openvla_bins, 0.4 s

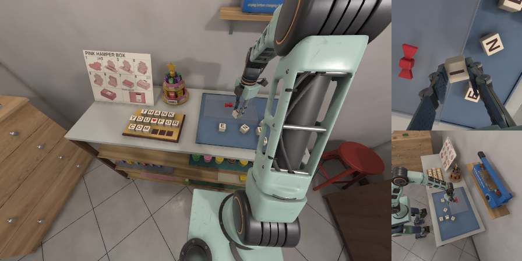R 229 -105 711, 1 59 81, 43 73 -54, 33. Base. Camera 1431, 0 -59 -81

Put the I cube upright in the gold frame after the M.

45 140 120 128 145 151 50 128 128 128
